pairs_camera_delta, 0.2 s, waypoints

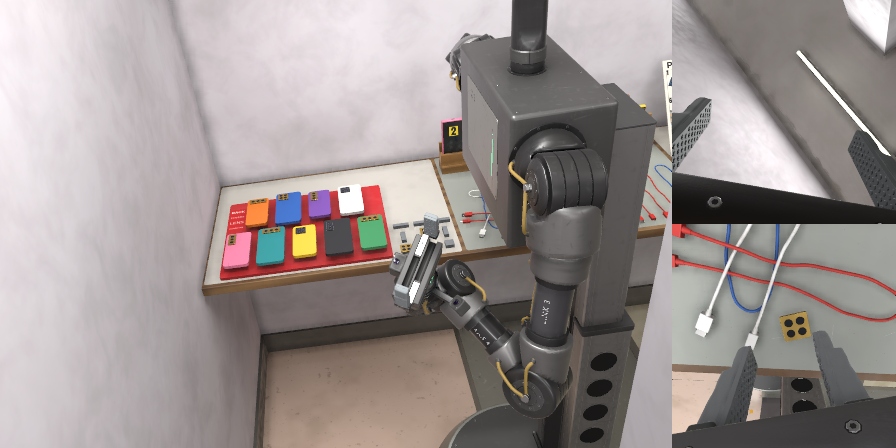R 502 -72 1792, 13 81 57, 94 -29 20, 46. L 122 46 960, -13 -35 -93, 40 -87 28, 110. Base. Camera 1972, -13 -81 -57

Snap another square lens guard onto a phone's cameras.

R: position x=+4 y=+0 z=+0 rotation rx=+0.0 ry=-0.2 rz=+0.2 | L: position x=+6 y=-2 z=-1 rotation rx=+0.0 ry=-0.2 rz=+0.3
